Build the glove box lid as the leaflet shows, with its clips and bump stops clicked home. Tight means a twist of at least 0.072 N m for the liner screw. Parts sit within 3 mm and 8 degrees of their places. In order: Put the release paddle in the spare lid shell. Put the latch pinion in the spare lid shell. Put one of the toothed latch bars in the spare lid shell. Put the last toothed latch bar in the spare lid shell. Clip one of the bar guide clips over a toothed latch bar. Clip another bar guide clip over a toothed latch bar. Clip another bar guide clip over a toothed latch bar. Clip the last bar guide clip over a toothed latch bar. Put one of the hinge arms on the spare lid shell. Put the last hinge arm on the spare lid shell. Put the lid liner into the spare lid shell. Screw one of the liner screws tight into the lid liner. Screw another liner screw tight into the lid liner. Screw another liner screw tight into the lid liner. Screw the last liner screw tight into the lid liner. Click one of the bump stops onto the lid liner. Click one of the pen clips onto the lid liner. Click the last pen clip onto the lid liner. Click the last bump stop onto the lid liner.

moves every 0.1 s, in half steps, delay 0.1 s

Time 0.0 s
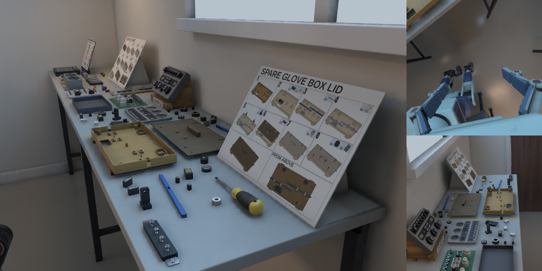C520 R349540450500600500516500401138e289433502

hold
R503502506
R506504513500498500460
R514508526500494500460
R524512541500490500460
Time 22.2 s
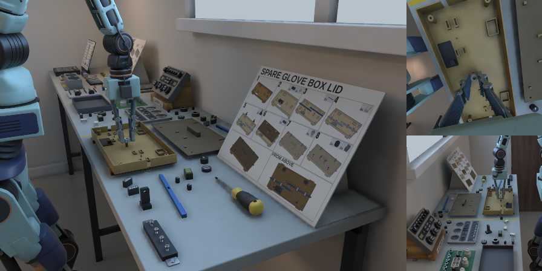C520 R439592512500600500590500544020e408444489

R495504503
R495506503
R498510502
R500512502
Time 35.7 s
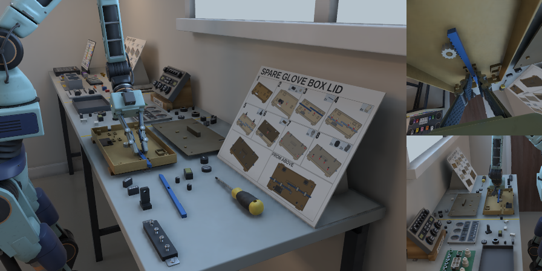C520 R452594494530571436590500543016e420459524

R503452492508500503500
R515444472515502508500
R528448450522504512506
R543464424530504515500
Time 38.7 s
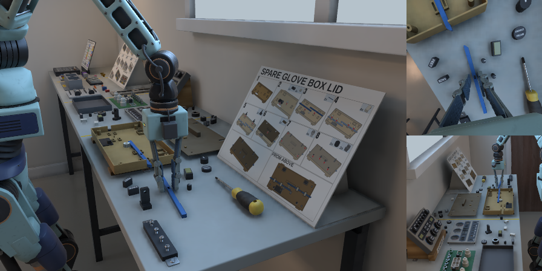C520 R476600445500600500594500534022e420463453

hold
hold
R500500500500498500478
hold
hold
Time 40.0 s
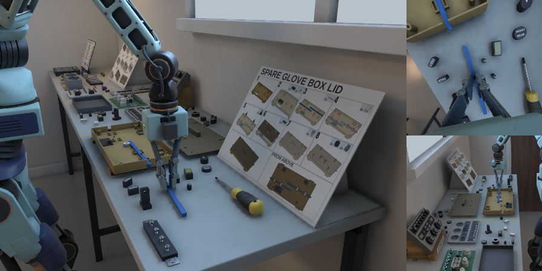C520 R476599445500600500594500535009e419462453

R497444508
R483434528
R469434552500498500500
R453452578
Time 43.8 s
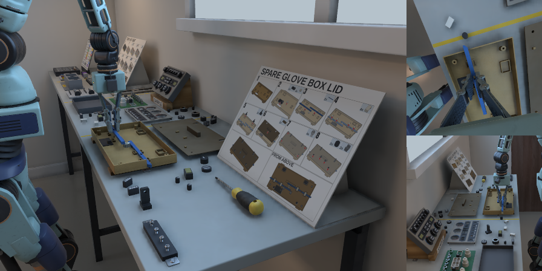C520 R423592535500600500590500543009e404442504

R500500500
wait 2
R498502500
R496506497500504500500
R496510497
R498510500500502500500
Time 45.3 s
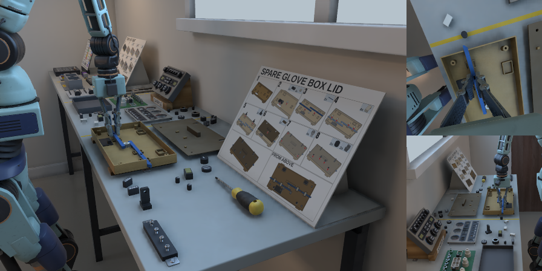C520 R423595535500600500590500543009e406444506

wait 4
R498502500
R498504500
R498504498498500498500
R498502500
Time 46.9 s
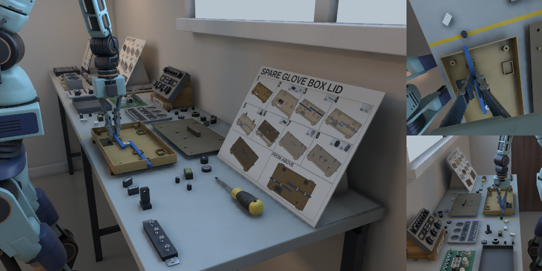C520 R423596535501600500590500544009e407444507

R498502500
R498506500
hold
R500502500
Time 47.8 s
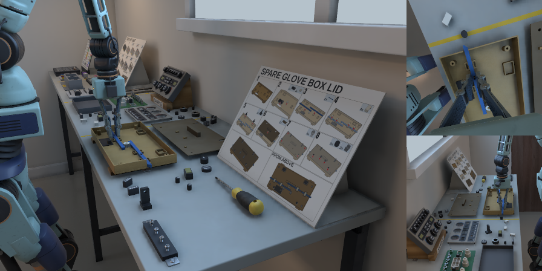C520 R423596535501600500590499544017e407444508

R500502500
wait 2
R500492500
R500482500
R498464502
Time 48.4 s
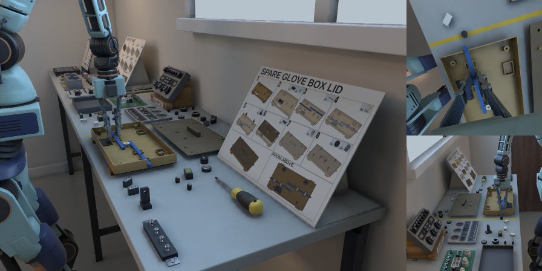C520 R423595535501600500590499544017e405443506

R493450509500502500500
R477444529500506500500
R459450552500508502520
R444468574500510502500
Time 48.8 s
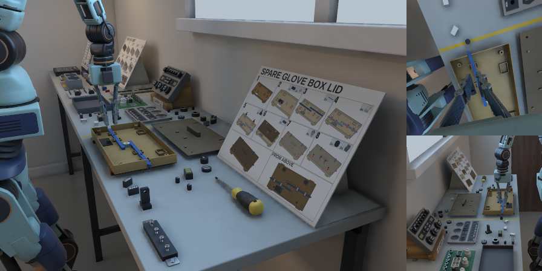C520 R418583541501600500592499540018e394438503

R431484588500512502500
R426496594500514502500
R428500594502514502500
R428502594502514502500
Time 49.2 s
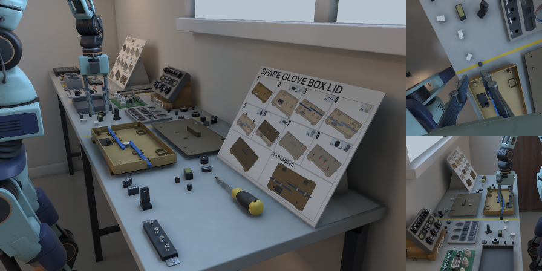C520 R403581561501600499595500531037e392439513

R426502594502514502500
R426502596502514500500
R426502594502514500500
R434510583502512502500
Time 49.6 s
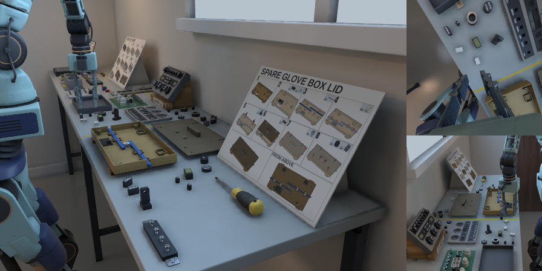C520 R387581582501600499598499521037e390443527

R442520574502510502500
R461534553502506500500
R479542529502504500500
R493536509
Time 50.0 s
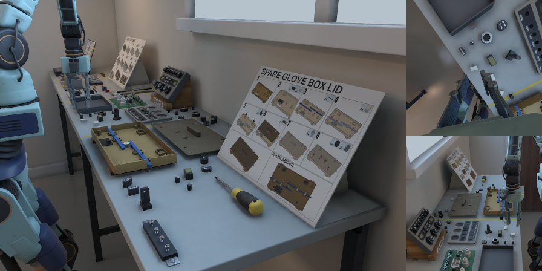C520 R378588594500600499599500515037e389450540

R498524502
R500510500
hold
hold
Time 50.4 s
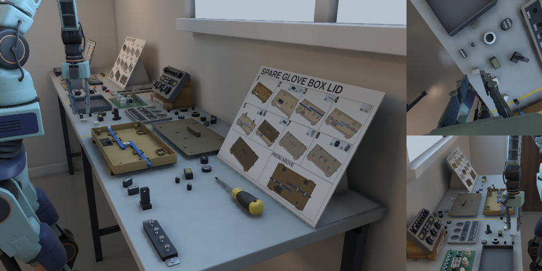C520 R378591594500600500599500515037e389452542

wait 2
R500504500
R502510502
R505516505
R507520507
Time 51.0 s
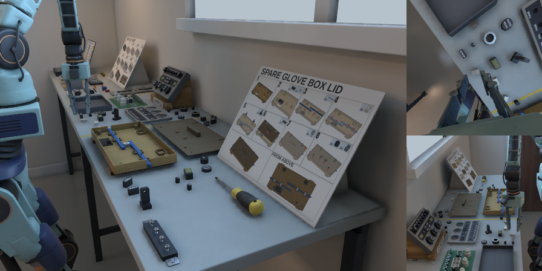C520 R378593594500600500599500515037e390453544

R505524505
R502526502
R500520502
R500510500
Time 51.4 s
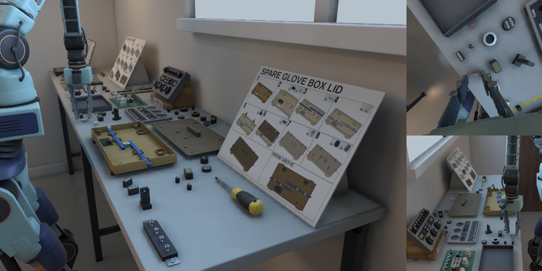C520 R379598596500600500599500515037e390456547

R500504500
hold
R500500500
hold
R500500500500498500464
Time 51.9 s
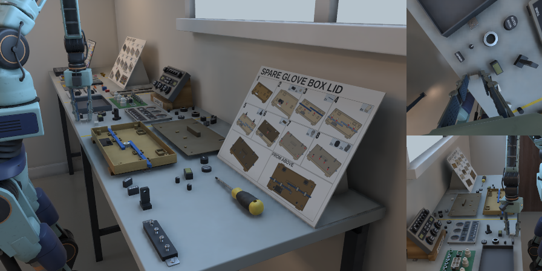C520 R379599596500600500599500515037e390456548

hold
R500500500500500500500
hold
hold
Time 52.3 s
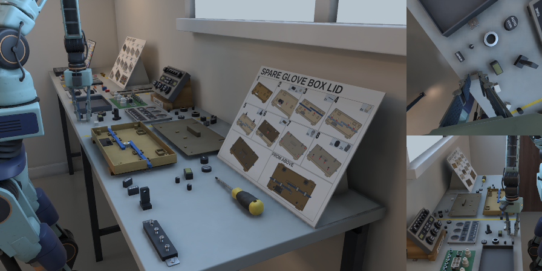C520 R379599596500600500599500516023e390456548

hold
hold
hold
R500492500
R500478498
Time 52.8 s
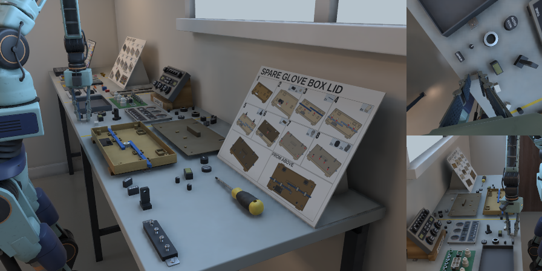C520 R379598596500600500599500516023e390456547

R503460496500498500500
R508446489500496500500
R525438470500494500500
R545440444500490500500
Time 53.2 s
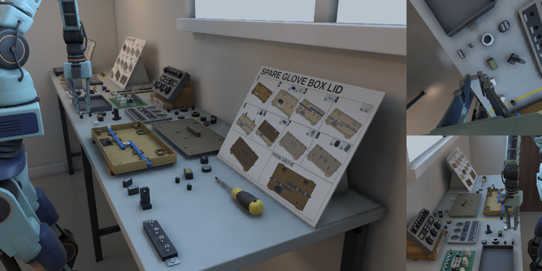C520 R382587592500600501598499518023e390449537

R561462421500486502500
R571484408498484502500
R576498403498484500500
R576502405498484500500
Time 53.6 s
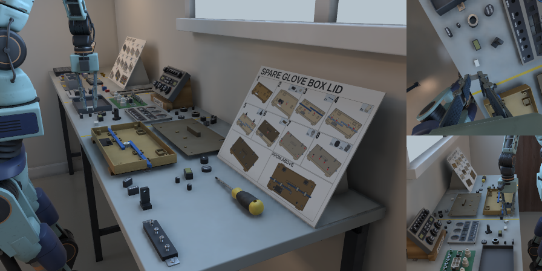C520 R396582573499600501596500529023e393442520

R577502401498484500500
R576502403498484498500
R573506408500486498500
R564514419498488498500
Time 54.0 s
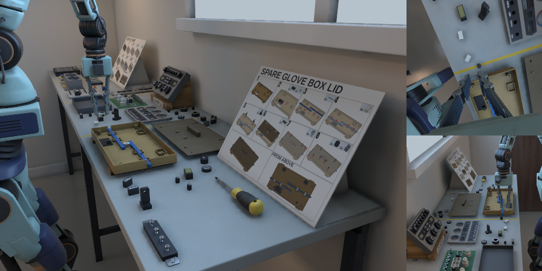C520 R412583552499600501592500540023e395439507

R546530442498492500500
R528542466498494500500
R512538486
R502524498e522512514
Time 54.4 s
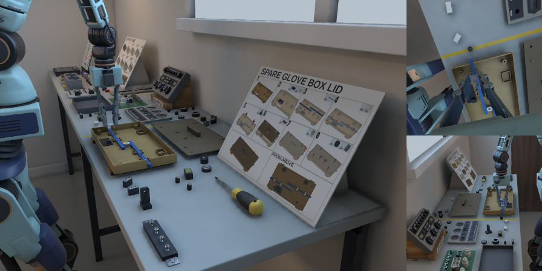C520 R419590543499600500590501544023e403442507

R500512500
R500504500
hold
hold
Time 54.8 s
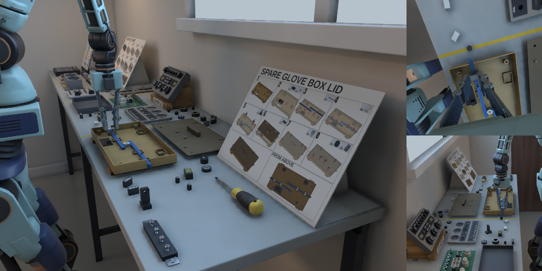C520 R419592543499600500590500544023e404443507

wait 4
R502502500
R502504500
R502506502
R500508502500502498500
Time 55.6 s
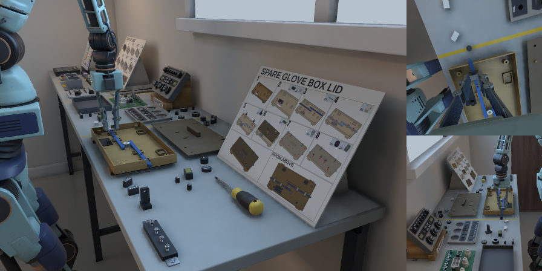C520 R420593543499600500590501545023e405443508

R500508500
R498508500500500500500
R500508500
hold
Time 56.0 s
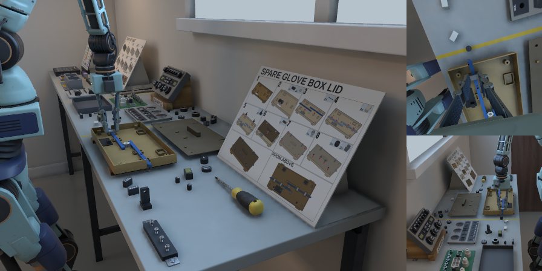C520 R419594543500600500590500544023e406444510

hold
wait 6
R500506500
R500512500
R500516500
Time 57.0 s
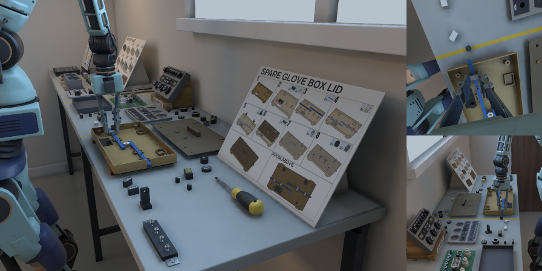C520 R419595543500600500590500544023e406444510

R500520500
R500520500
hold
R500514500
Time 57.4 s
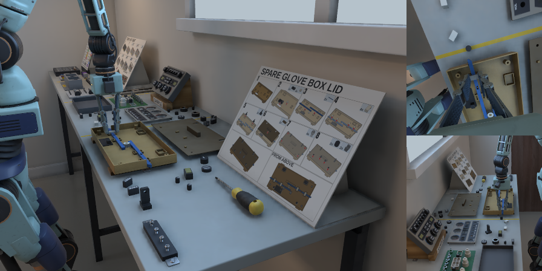C520 R419595543500600500590500544023e406445511

R500508500
R500504500
R500502500
hold
hold
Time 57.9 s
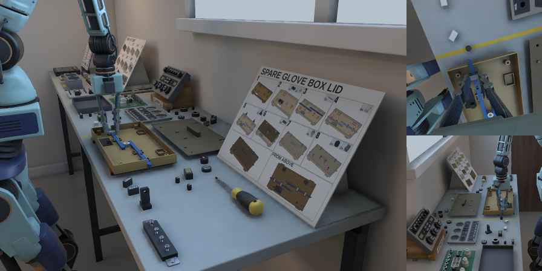C520 R419595543500600500590500544023e406445510

R500500502
R500498502
hold
R500496500
hold
hold
R500500500
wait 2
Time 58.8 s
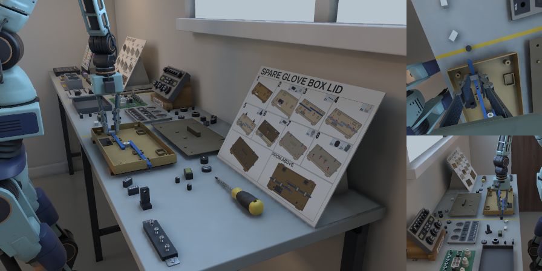C520 R419595543500600500590500544023e406444510

hold
R500500500500500500510
R500500500500500500509
hold
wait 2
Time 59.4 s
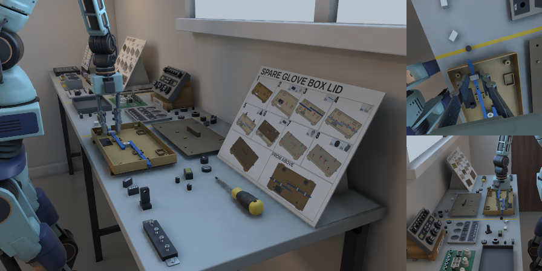C520 R419595543500600500590500544032e406444510

hold
R500492500
R500480502
R498466502500494500500
R493456507500486500500
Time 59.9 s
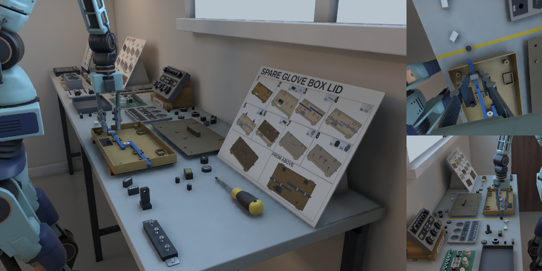C520 R419592543500600500590500544032e403442507

R480454525500472500500
R464458545500458500504
R449472563500446500500
R442490574500440502500
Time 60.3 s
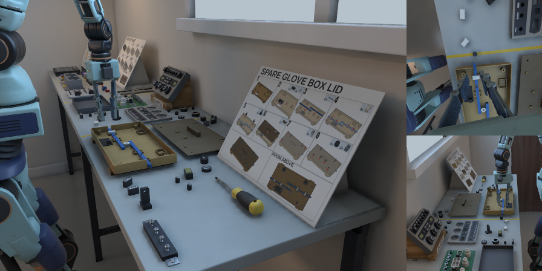C520 R414582550501600500576499565034e397439505

R444510572500442502500
R450526561500450500500
R465536541502464500500
R482542521502480502500
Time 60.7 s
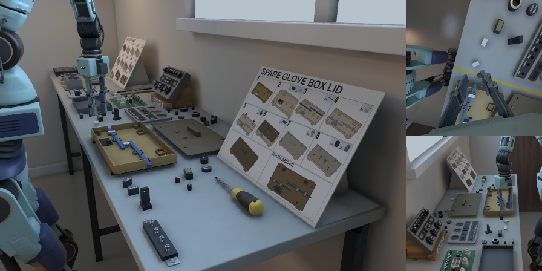C520 R402585565501600499543500590036e402444516

R497534508502492502500
R500522500
hold
R500502500500500498500
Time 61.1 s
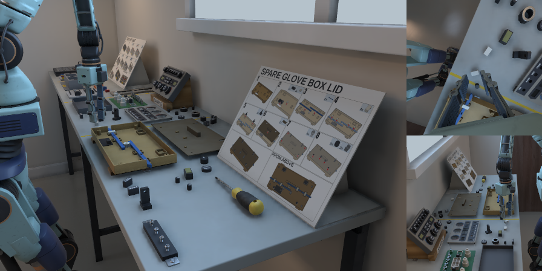C520 R401592566499600500538500592036e405447520

hold
R500500500500500500500
hold
hold
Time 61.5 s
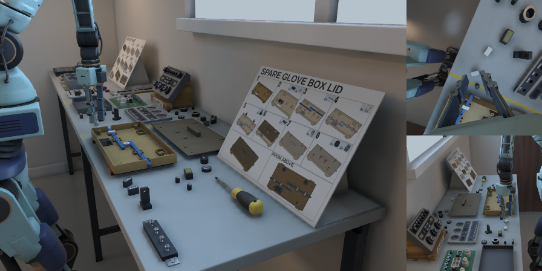C520 R401592566500600500538500593036e405447520

hold
R500504500
R502508500
R502516502
